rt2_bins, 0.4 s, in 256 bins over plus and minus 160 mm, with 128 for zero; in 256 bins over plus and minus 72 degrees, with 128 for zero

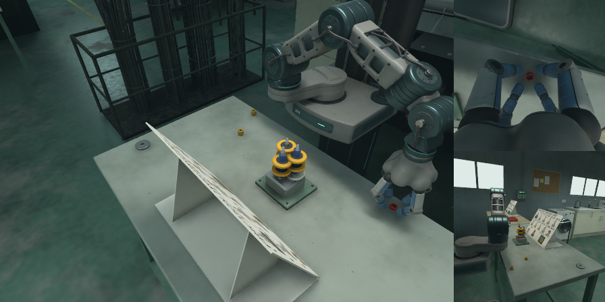R 283 426 874, 1 0 -100, 50 87 1, 40, tips 0 -30 157, 30 0 157, 0 29 157, -30 0 157. Base. Camera 894 598 1503, -41 -64 -65, -80 59 -6

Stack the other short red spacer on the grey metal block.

0 128 129 123 128 129 129 225 128 133 127 123 128 127 128 124 128 133 128 127 128 128 128
